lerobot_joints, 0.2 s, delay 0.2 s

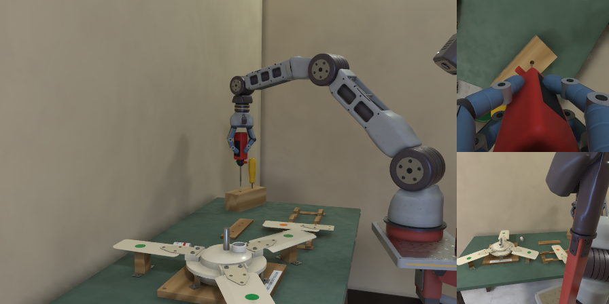R joints 36 41 63 0 75 -49, 858 -402 1041, 2 -1 -100, 97 23 2, 17, tips 19 -15 144, 18 18 145, -18 18 146, -18 -17 145. Torso joints 365. Base. Camera 702 1385 1264, 11 -99 -13, -99 -11 0
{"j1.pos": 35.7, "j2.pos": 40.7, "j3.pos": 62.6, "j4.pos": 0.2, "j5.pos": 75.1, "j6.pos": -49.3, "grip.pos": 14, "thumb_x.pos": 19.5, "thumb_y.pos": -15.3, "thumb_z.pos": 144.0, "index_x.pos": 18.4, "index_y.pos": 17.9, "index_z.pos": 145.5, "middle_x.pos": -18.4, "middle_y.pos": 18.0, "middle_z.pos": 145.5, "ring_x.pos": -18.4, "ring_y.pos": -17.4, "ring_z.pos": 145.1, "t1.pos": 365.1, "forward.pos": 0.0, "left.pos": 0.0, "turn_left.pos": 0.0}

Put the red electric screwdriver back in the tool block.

{"j1.pos": 35.9, "j2.pos": 40.9, "j3.pos": 62.8, "j4.pos": 0.1, "j5.pos": 74.5, "j6.pos": -49.4, "grip.pos": 2, "thumb_x.pos": 17.9, "thumb_y.pos": 21.0, "thumb_z.pos": 119.4, "index_x.pos": 18.4, "index_y.pos": -34.5, "index_z.pos": 103.2, "middle_x.pos": -18.4, "middle_y.pos": -34.0, "middle_z.pos": 103.3, "ring_x.pos": -16.4, "ring_y.pos": 34.2, "ring_z.pos": 103.2, "t1.pos": 365.2, "forward.pos": -0.1, "left.pos": 0.0, "turn_left.pos": 0.0}
